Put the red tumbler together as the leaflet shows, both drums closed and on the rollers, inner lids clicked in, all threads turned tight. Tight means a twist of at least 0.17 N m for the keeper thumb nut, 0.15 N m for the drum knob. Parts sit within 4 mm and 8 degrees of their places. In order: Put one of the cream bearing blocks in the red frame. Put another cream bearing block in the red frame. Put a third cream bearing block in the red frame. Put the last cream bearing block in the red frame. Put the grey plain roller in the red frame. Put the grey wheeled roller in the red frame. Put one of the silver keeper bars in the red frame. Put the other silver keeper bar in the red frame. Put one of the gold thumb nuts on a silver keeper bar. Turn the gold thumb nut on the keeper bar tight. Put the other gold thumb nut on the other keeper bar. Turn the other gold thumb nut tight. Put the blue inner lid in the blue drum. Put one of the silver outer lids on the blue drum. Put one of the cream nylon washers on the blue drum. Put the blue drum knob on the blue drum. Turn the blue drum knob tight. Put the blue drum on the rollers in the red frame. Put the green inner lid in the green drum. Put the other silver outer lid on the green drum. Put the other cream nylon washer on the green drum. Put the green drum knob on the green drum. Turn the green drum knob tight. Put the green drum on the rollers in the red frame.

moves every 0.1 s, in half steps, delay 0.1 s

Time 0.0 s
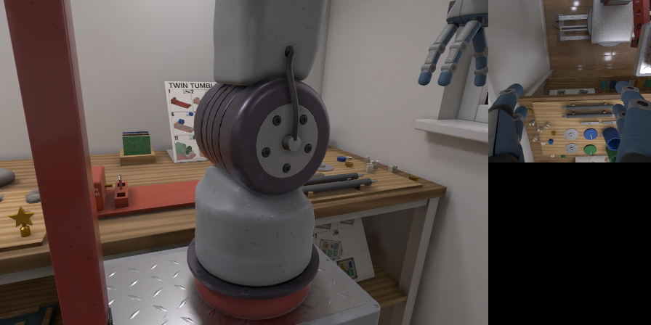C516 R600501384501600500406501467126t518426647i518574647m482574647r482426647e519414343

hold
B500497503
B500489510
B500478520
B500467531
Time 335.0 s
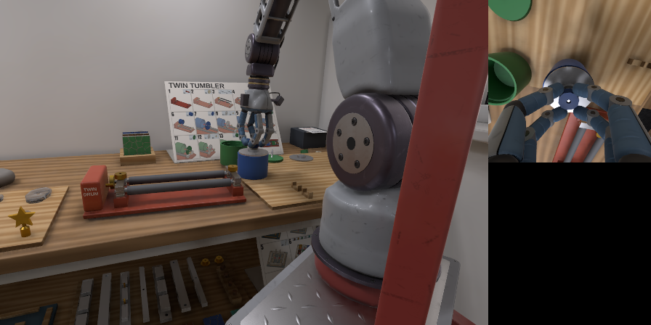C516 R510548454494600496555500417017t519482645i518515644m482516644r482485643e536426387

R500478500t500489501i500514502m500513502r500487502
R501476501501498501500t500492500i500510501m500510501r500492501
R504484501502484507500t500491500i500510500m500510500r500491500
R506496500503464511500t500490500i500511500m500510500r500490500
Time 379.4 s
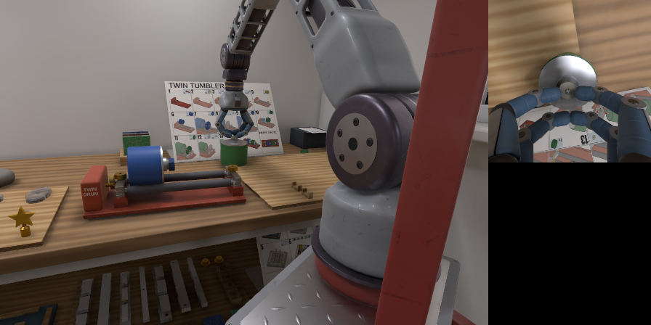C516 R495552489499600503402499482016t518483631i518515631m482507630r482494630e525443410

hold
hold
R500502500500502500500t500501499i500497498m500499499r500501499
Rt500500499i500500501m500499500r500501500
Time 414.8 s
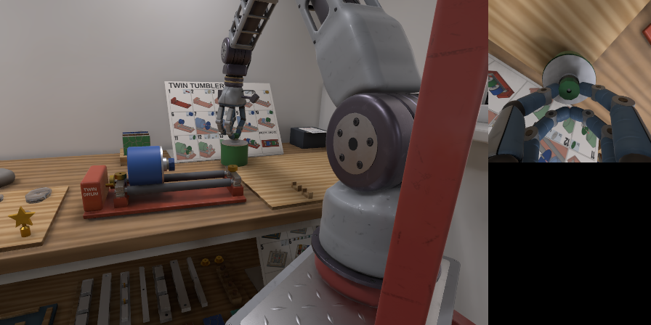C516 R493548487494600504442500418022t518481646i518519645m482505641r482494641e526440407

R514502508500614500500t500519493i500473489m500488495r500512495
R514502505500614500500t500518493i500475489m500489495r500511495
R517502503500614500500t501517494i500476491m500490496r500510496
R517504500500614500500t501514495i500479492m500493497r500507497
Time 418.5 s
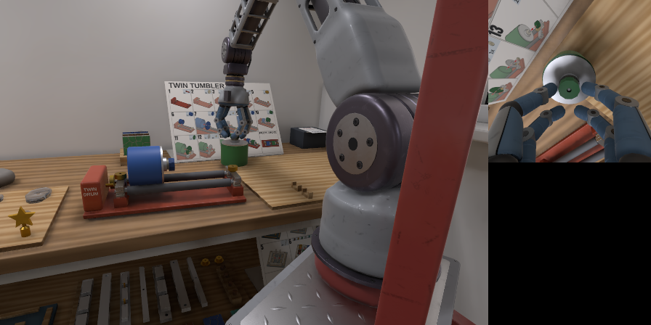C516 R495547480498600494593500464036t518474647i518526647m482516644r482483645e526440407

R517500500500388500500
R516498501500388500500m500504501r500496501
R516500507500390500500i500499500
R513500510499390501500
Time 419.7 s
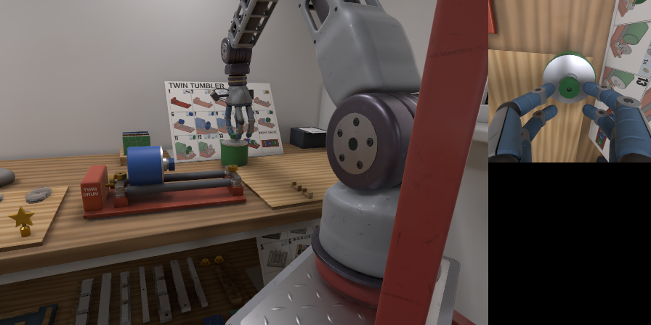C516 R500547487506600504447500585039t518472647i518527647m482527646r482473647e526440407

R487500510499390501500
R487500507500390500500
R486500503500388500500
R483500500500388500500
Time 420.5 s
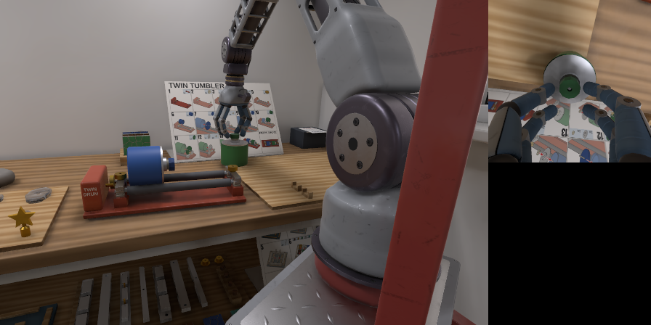C516 R494547488496600505420500440039t518472647i518527647m482527646r482473647e526440407

R494500492500432500500
R496500496500462500500
hold
hold
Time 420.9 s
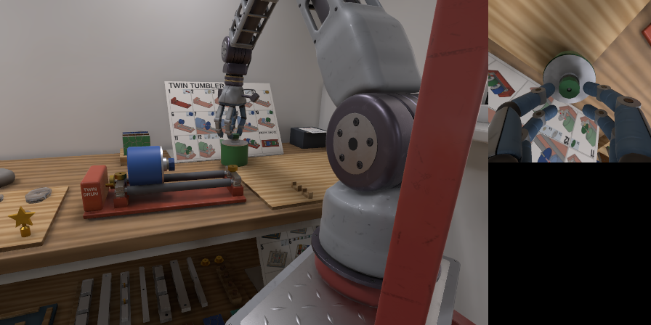C516 R492547487494600504452500412039t518472647i518527647m482527646r482473647e526440407

hold
Rt500505500i500496500m500497500r500503500
Rt500508500i500492500m500493500r500507500
R500500500500502500500t500506500i500494500m500490500r500510500
R500500500500504500500t500506500i500494500m500495500r500505500
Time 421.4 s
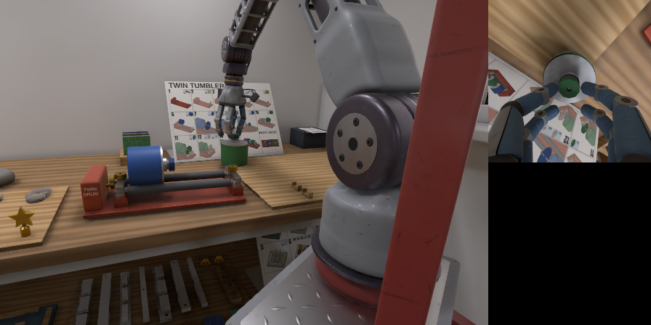C516 R492547487494600504451500413028t518478647i518522647m482523646r482477647e526440407

R501502501500510500500t500501500i500499500m500495500r500505500
R503504503500520500500t500509496i500487495m500490496r500510496
R503508506499544499500t500524489i500467484m500470485r500530485
R507508507499570499500t500534480i500453469m500459471r500542471
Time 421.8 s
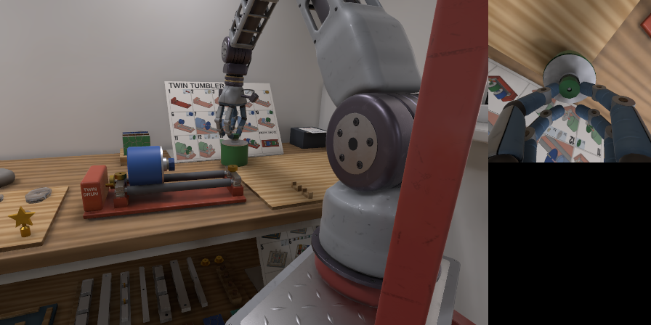C516 R493547487494600504441500419024t518480646i518520646m482513644r482487645e526440407

R511506508500592500500t500533482i500455471m500469478r500531478
R514504508500604500500t500532483i500456473m500472482r500528481
R516504504500608500500t500531484i500457474m500474483r500527482
R516504501501610499500i500457475m500474484r500527483
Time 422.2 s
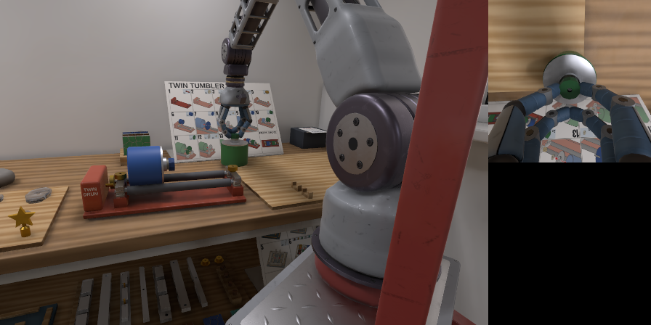C516 R495548489498600506403500476021t518482646i518519646m482505641r482495641e526440407

R516504498501610499500t500530484r500526483
R516504496500610500500t500530485i500458476
R515504493500610500500t500529485m500475484r500525484
R513504490501610499500t500529486i500459477m500476485
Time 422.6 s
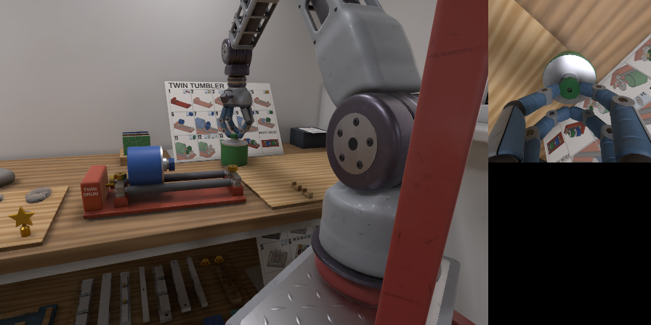C516 R499548488503600505416500554021t518482646i518519646m482505641r482495641e526440407

R511504486501612499500
R508504486500612500500t501528486i500460478r500524485
R504504484499610499500
R501504484499610499500t500528487i500461479m500477486r500523486
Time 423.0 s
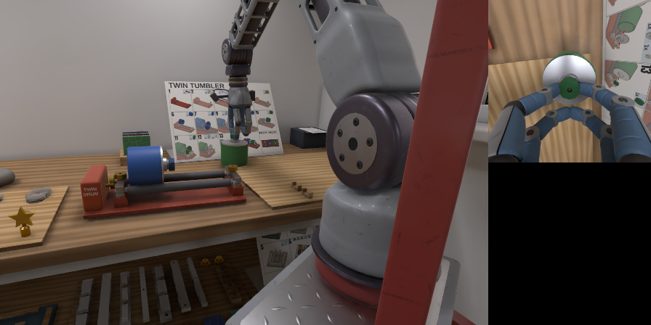C516 R501548485506600501483500599021t519482646i518519646m482505641r482495641e526440407

R498504484500610497500
R496504484501606499500t500527487
R493506487500590500500
R494506492499572499500i500462480m500479488r500522487
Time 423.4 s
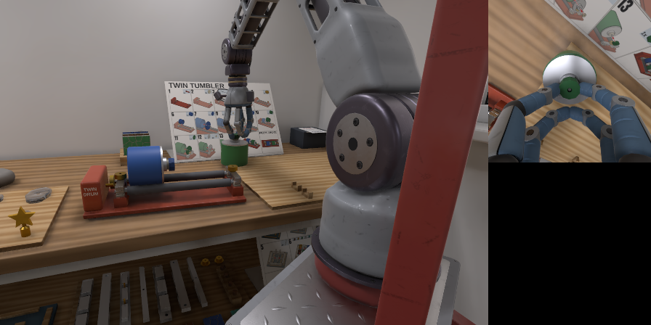C516 R500548482505600497558500582022t519482646i518519646m482505641r482495641e526440407

R493508493499568499500
R491510492500572500500
R490512493500576500500t500526488i500463481
R490512496499576499500
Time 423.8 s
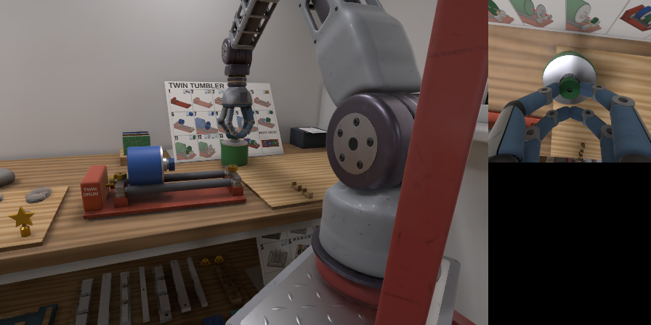C516 R498548480502600495591500542022t519482646i518519646m482505641r482495641e526440407

R490514496497574500500
R489514497497574500500
R490516499499576499500m500479488r500521487
R489516500499576499500
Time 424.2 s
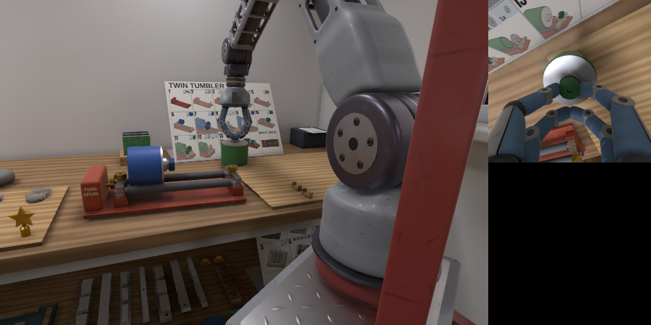C516 R496548480499600494599501488022t518482646i518519646m482505641r482495641e526440407

R490516502497576500500
R492518503497576500500
R492518506497576500500
R492518506496572501500
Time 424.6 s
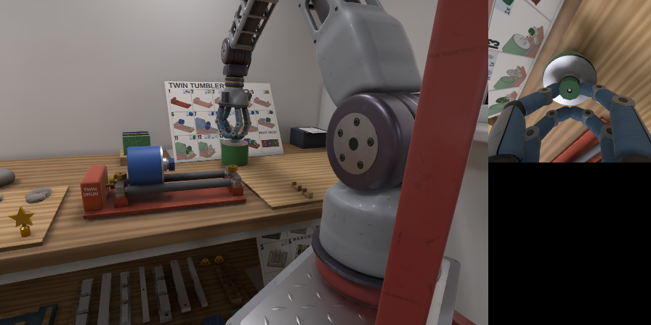C516 R494548481496600496578501437022t518482646i518519645m482505641r482495641e526440407

R494518503496546501500
R499518499
hold
hold
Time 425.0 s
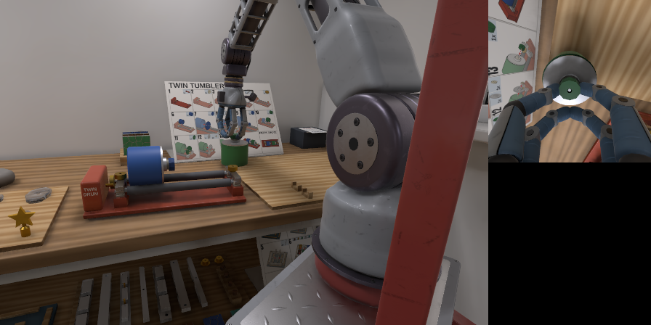C516 R493548482495600497558501419022t518482646i518519645m482505641r482495641e526440407

R500514497t500514495i500480493m500489495r500511495
R500508497t500499500i500499500m500499500r500501500
R500506497i500500501m500501500r500499500
R500502497i500501500
Rt500501499m500500499r500500499
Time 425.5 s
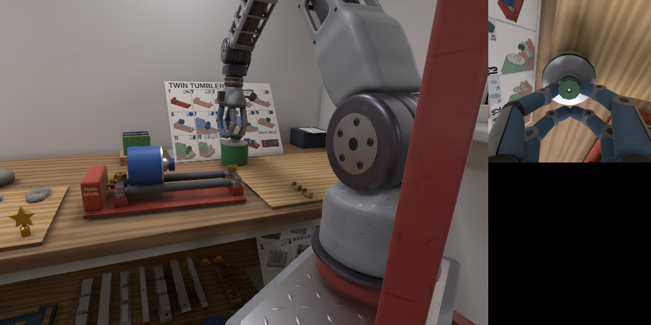C516 R493548482495600496558500419026t518479646i518521646m482507642r482493643e526440407

Rt500500499i500500499m500500499r500500499
Rt500496499i500504499m500505500r500495500
Rt500492501i500508500m500514503r500486503
Rt501493501m500516504r500484504
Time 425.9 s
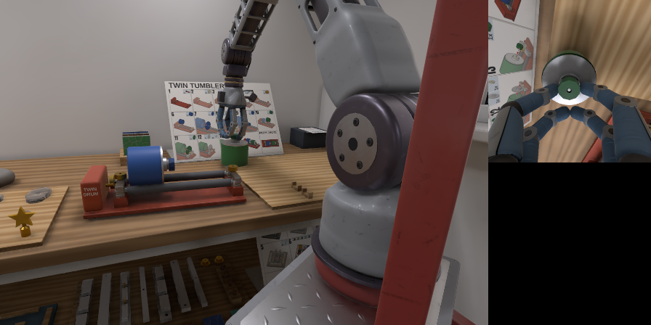C516 R493548482494600496558500418029t518478645i518522646m482508642r482492642e526440407

Rt501497501i500503501m500513504r500486504
Rm500509502r500491502
R500498500t500497500i500503500m500509501r500491501
R500496500t500493500i500507500m500510500r500490500
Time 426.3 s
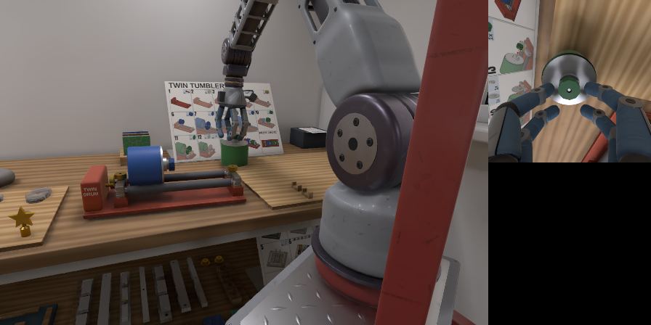C516 R493548482494600496558500418041t519472646i518528646m482524646r482476646e526440407

R500492500t500490500i500510500m500512500r500488500
R500486500t500489500i500511500m500512500r500488500
R500478500t500489500i500512500m500512500r500488500
R500474500500498500500t500489500i500512500m500512500r500488500
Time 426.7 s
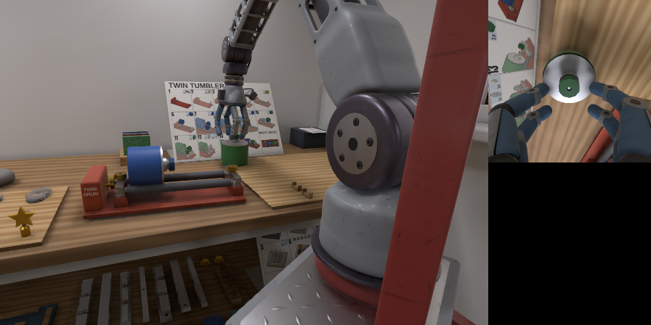C516 R493546482494600496558500418060t519462647i518537647m482537646r482463646e526440406

R504482501501484504500t500489500i500512500m500512500r500488500
R510492501503466511500t500489500i500512500m500512500r500488500
R517500503506444520500t500489500i500512500m500512500r500488500
R523502503512428525500t500489500i500512500m500512500r500488500
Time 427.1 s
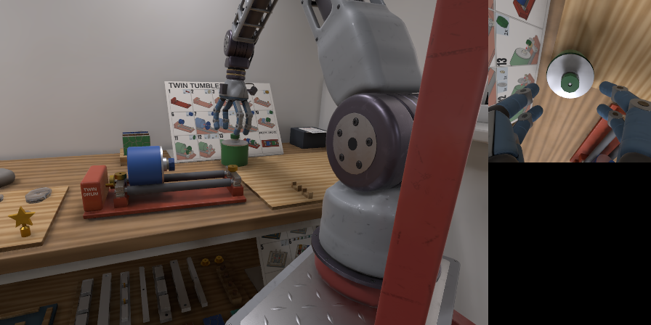C516 R494543482491600496568503426088t519448647i518552647m482551646r482449647e528438405

R525504503516420527500t500492500m500509500r500491500
R526504505520416528500t500495500
R526506505523416528500
R524506504529418528500
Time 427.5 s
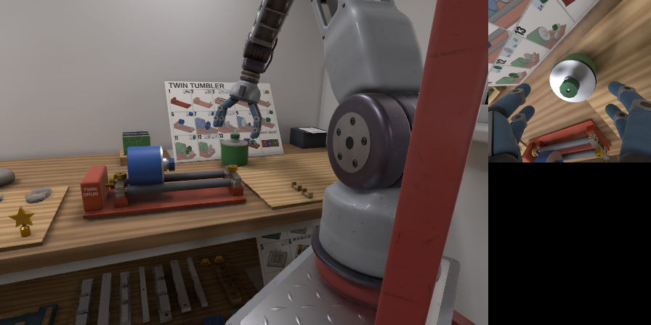C516 R498543483474596497594525477110t519437647i518563647m482563647r482437647e535436405

R523508503533422526500
R521510504536422526500
R521510504539424526500
R521510504541426526500
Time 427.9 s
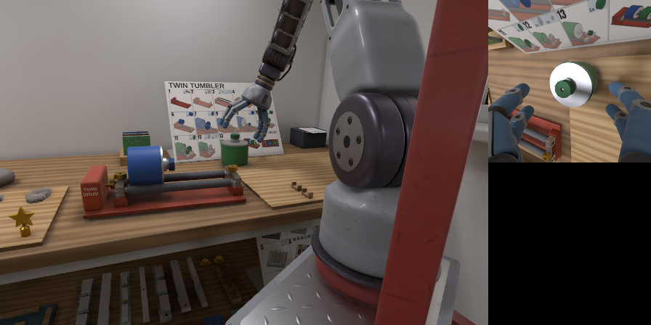C516 R503545483457590498583541539112t519436647i518563647m482563647r482436647e541437406

R520512503546426525500
R520516503550426526500
R517516503553432526500
R513518504551438525500
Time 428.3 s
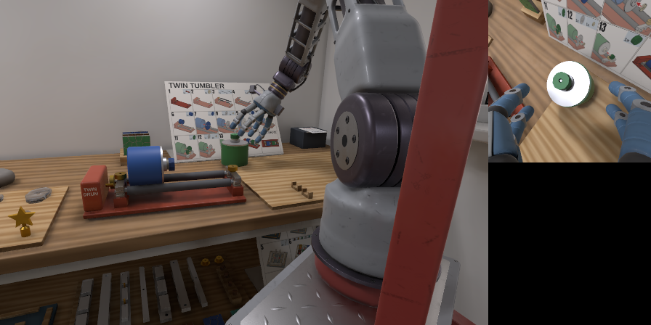C516 R507547484441581499539530587112t519436647i518563647m482563647r482436647e547439410

R504520504543452519500
R497520503531466514500
R494514500518482507500
R497506500
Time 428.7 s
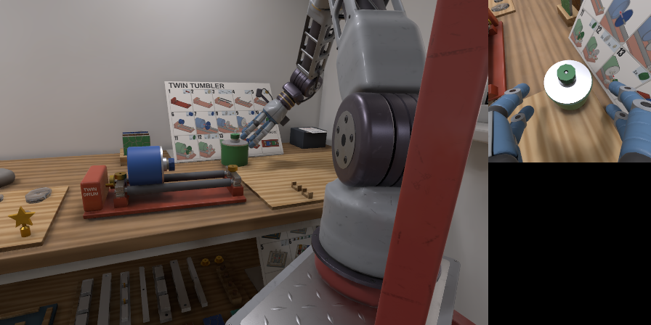C516 R508551485430572499502503600112t519436647i518563647m482563647r482436647e551443415

R499502499501498501500
hold
hold
R490510499t500502500m500499500
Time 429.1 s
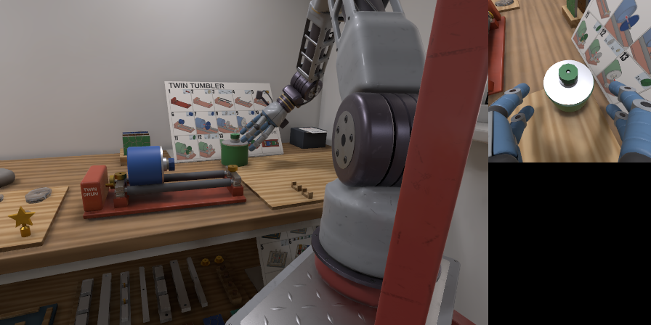C516 R507552485429571499499500600112t519436647i518563647m482563647r482436647e551444416

R480522497t500504500i500498500m500497500r500502500
R473530499t500508501i500490502m500490502r500510502
R472530500t500501500i500499500m500499500r500501500
R472528500t500498500m500502500
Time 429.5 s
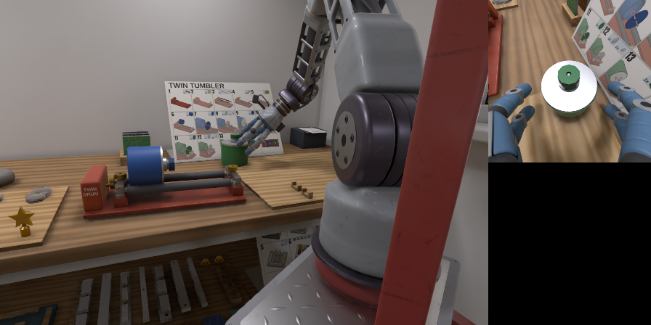C516 R504556485429571499498500600105t519440647i518561647m482560647r482439647e549446418

R476524499
R483516500
R489510500
hold
